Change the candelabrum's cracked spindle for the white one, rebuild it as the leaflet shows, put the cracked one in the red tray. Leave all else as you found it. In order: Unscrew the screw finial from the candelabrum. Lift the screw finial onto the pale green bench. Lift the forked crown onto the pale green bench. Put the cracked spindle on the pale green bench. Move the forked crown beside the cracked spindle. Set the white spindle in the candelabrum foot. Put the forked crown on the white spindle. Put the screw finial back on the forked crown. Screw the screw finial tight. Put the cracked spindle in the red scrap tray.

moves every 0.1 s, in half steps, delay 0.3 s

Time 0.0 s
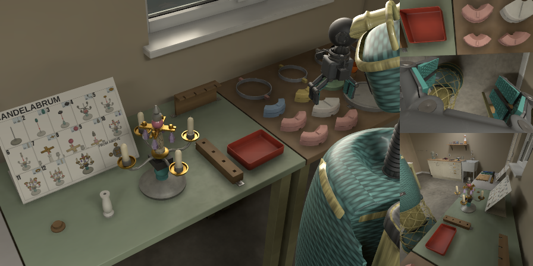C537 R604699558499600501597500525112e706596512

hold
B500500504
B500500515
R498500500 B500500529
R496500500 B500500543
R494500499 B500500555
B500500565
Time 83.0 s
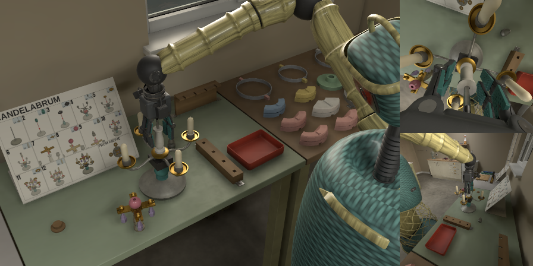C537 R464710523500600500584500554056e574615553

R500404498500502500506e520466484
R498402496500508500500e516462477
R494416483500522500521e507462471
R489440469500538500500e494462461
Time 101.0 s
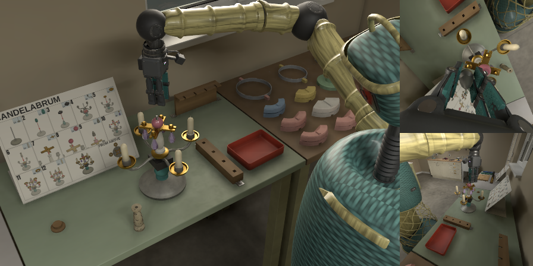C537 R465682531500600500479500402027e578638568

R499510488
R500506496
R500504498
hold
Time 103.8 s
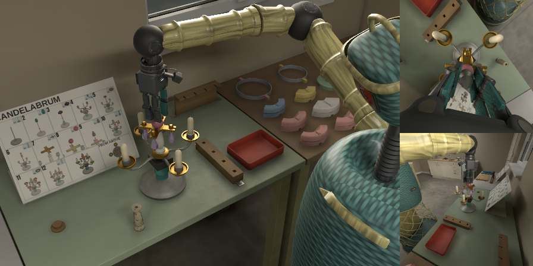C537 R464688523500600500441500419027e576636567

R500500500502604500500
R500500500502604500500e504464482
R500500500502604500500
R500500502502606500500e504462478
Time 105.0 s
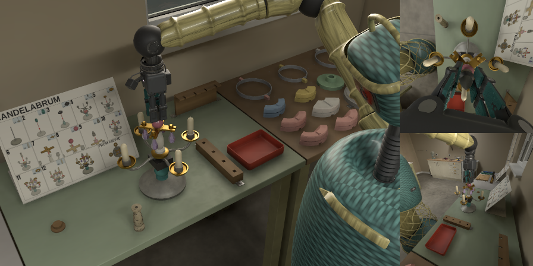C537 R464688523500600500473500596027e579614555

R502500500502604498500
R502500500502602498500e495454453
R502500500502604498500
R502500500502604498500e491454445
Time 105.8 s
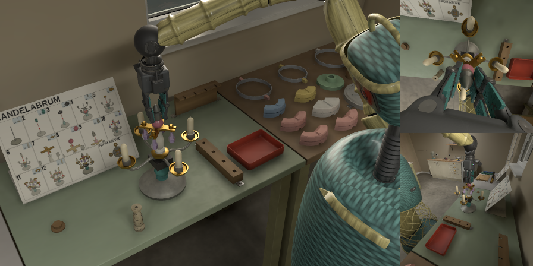C537 R464688523499600499598501519027e578592534

R502500502502604498500
R502498502502604498500e479466424
R502498502502598496500
R502498502502560498500
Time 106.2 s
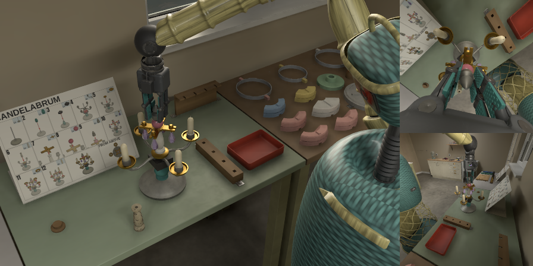C537 R464688523499600499588501453027e576586523

R502498502502522498500
hold
hold
R500500500500500500500
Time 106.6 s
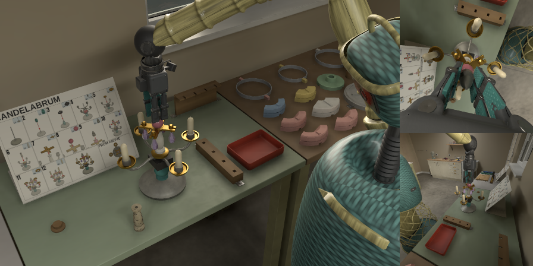C537 R464688523499600500550500413027e573580509

hold
hold
hold
R500500500500500500500
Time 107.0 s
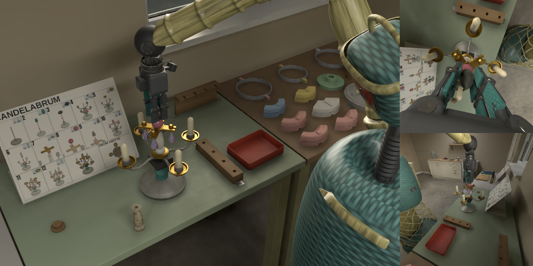C537 R464688523499600500549500413027e572579509

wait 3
R500500500500496500513
R502500502500480498500
R502500502500460498500
R500500500500432500500e513520552
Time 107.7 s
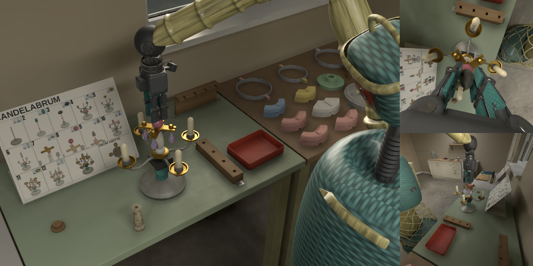C537 R464688523499600500548500412027e572579508

R500500498500410500500
R500500500500398500500e517536576
R498500500498396500500
R498500500498396500500e513544572
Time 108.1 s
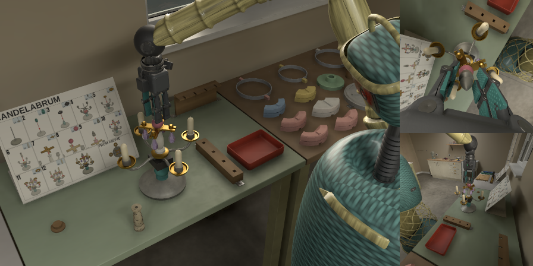C537 R464688523500600500577500436040e575583518

R500500498500396500500
R500500498500396500500e510546561
R500500498498396500500
R498502500498396500500e504548557
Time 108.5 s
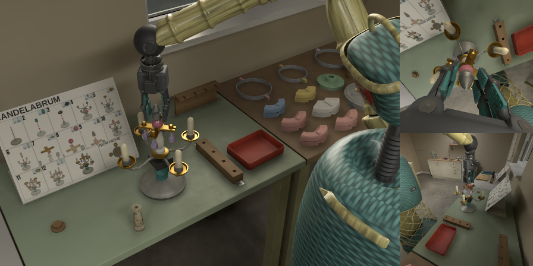C537 R464688523500600500600500499040e577590530

R500500500500396500500
R500500498500396500500e502546544
R500500498500394498500
R498502500498396498500e498550540
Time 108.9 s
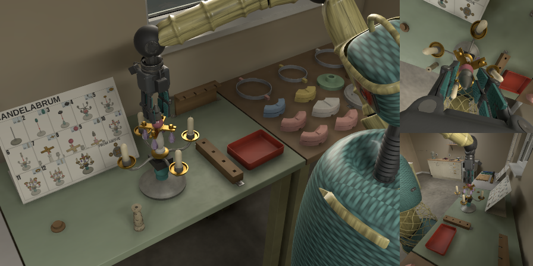C537 R464688523500600500565500576040e579601544

R498500498498396500500
R500500498498396500500e498546536
R500500498500396500500
R500502500500396500500e497544530
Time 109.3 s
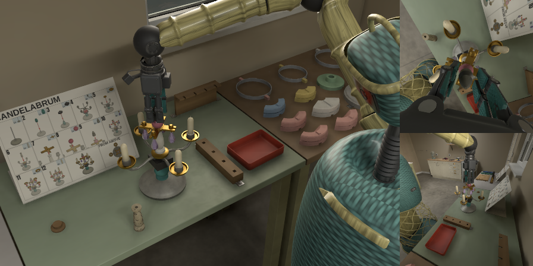C537 R464688523500600500502500600040e579609551

R500500498500396500500
R500500498498396500500e496542524
R498498498498396500500e494542523
R498502500500396500500
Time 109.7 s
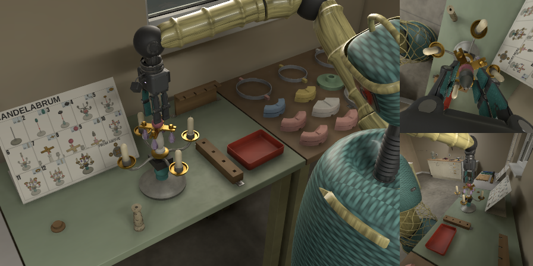C537 R464688523500600500425500566040e578620559

R498500500500396500500e494536518
R500500498500396500500
R500500500500396500500e492538515
R500500498500396498500
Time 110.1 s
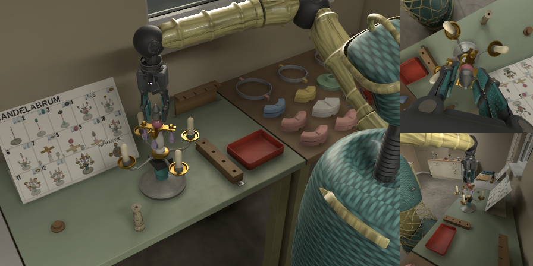C537 R464688523500600500400500494040e577629563

R500502498500396498500e493536513
R500500498498396500500
R500500500498402500500e495532512
R500498500500438500500
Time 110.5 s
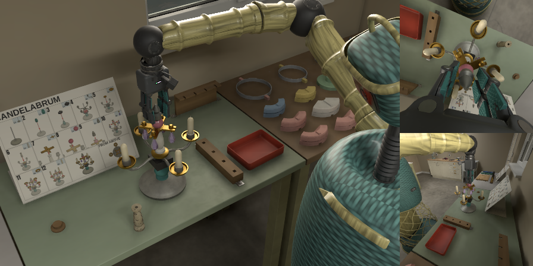C537 R464688523500600500427500432040e576634566

hold
hold
R500500500500500500500
hold
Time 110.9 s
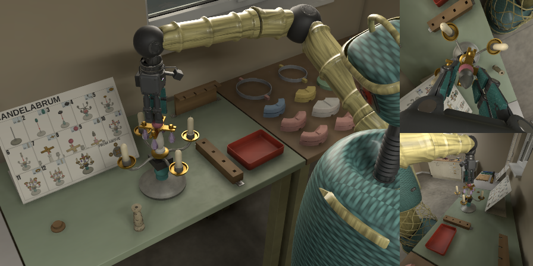C537 R464688523500600500482500402040e575640568

hold
R500500498500516500482
R500500498500536500500
R500498500500564500500e503484494
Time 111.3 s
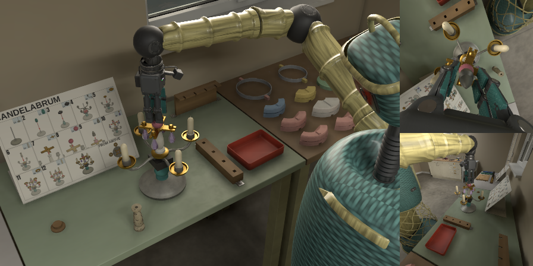C537 R464688523500600500484500401040e575640568

R498498498500590500500
R498498498500604500500e505470488
R500498498502604500494
R500498498502604500500e505468486
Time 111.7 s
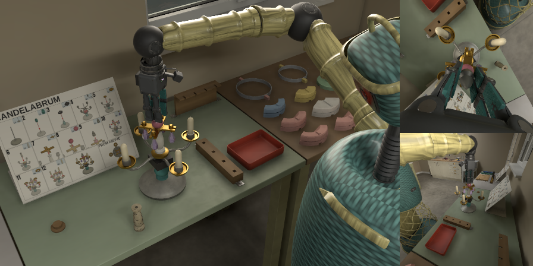C537 R464688523500600500459500409027e576638567

R500498498502606500500
R498498498502606500500e504464482
R498498498502604500500
R498498498500604500500e504464480
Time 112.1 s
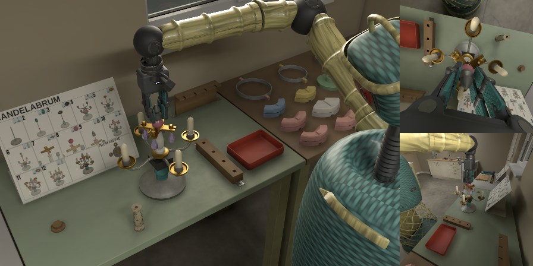C537 R464688523500600500404500473027e577629564

R498498498500606500500
R498498498502604500500e502460476
R498498498502604500500
R498500498502604500500e503460474
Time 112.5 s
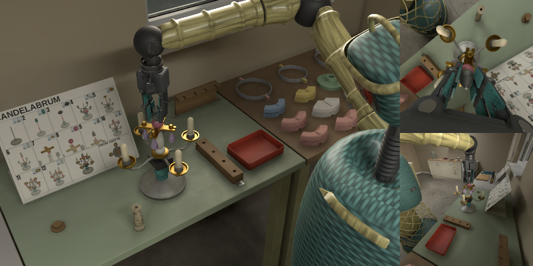C537 R464688523500600500408500540027e578623561

R498500500502604500500
R498500500502604500500e501458466
R500498500502606500500
R500498500502606500500e500454460
